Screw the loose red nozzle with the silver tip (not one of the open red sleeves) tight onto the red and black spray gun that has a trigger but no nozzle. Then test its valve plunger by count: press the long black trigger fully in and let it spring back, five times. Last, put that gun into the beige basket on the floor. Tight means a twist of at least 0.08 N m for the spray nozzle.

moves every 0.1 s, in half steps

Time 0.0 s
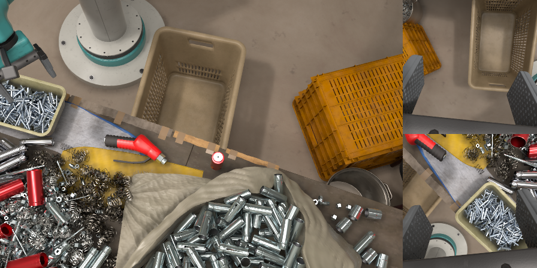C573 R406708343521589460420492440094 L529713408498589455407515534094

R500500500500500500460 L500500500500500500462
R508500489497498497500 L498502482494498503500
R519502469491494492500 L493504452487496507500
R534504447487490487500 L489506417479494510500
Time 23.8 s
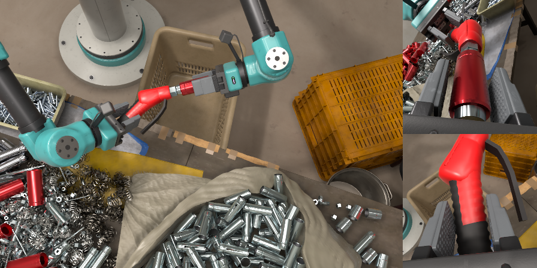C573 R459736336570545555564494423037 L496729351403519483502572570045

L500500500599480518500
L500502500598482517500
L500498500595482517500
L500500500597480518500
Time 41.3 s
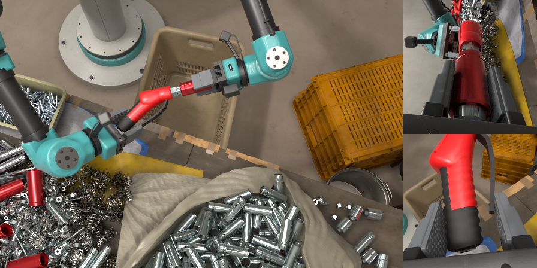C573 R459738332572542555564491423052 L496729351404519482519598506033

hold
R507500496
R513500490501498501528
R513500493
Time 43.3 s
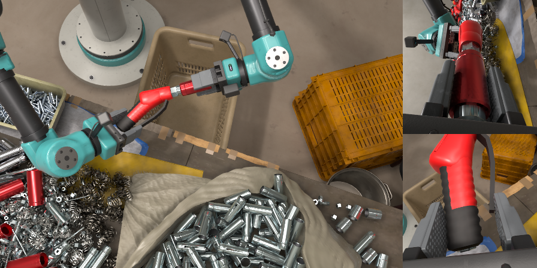C573 R459738331572541555564491423051 L497729351404519482518598506033

R514500491501498501528
R513500493
hold
hold
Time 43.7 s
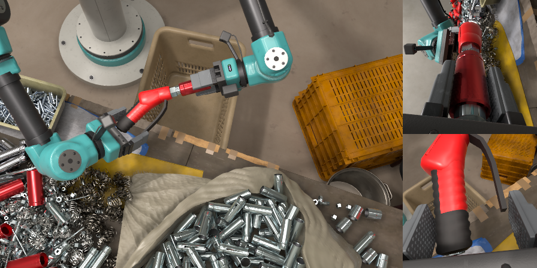C573 R460738330572541556565491424079 L496730351403520483519598505033

R500500503
R493500507
R489500512
R492500509
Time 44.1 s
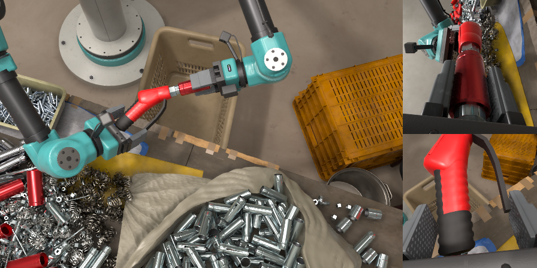C573 R459738332572541556564492424080 L496730352403519485519598505033

R496502504
hold
R500500500500500500460
hold
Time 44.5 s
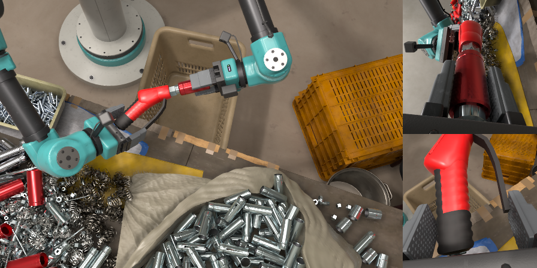C573 R459738332572541556564492424074 L496730352403519485519598505033

hold
R499500501
hold
hold
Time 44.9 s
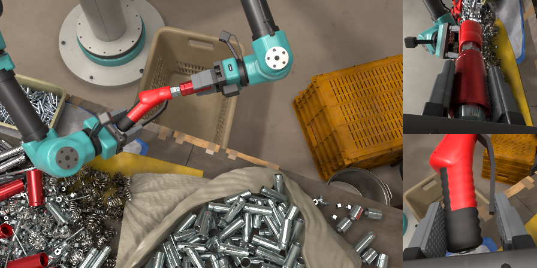C573 R459738332572541556564491424052 L496730351404519482518598506033

R503500500
R508500494
R513500490501498501528
R511500494
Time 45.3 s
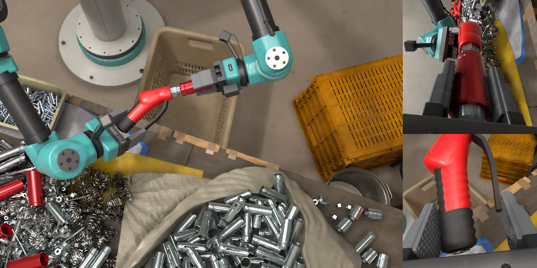C573 R460738330572541556564491424071 L496729351403520483519598506033

hold
hold
hold
R494500506
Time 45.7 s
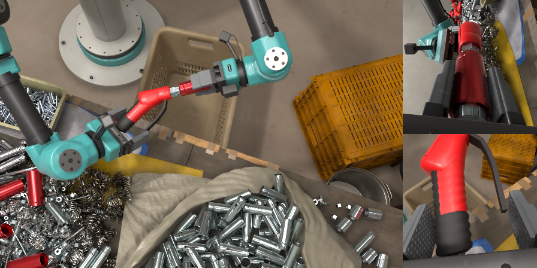C573 R460738330572541556564492424080 L496730351403519483519598505033

R489500512500500500460
R492500509
R496502504
hold
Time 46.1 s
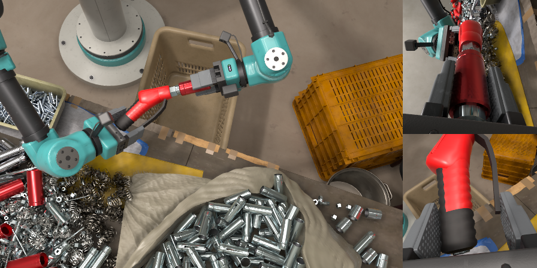C573 R459738332572541556564492424058 L496730351403519483519598505033

hold
hold
R503500500
R508500494
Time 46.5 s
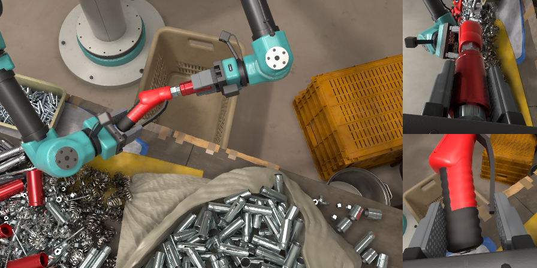C573 R459738331572541555564491423052 L496729351404519482518598506033

R513500490500498503527
R511500494
hold
hold
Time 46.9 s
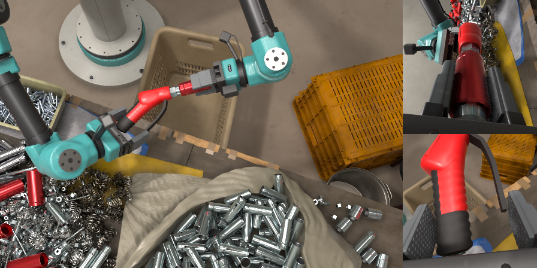C573 R460738330572542556564491424079 L496730351403520484519598505033

hold
hold
R499498499500500500516
R494494494
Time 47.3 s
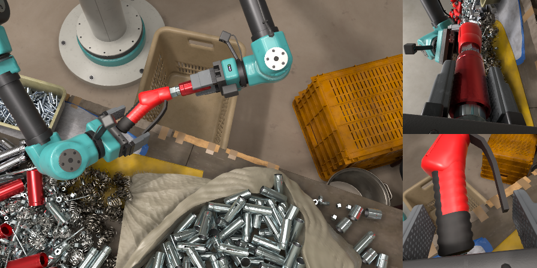C573 R460738330571542556564492424092 L496730351403519483519598505033

R487488490
R476468482
R466448475
R461436474
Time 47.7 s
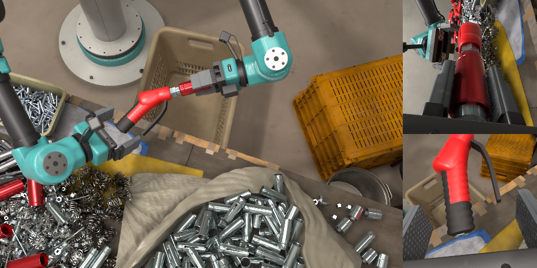C573 R454730325572542556564492424094 L496730351403519483519598505033

R464438474
R477460483
hold
hold
hold
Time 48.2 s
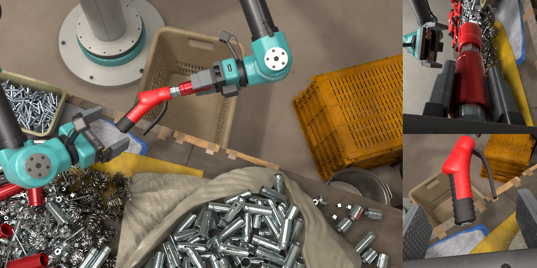C573 R450723323571542556564492424094 L496730351403519483519598505033

R500500500 L505504521507496498500
L509512545513490496500
L513518568515486495500
L513526582515484495500
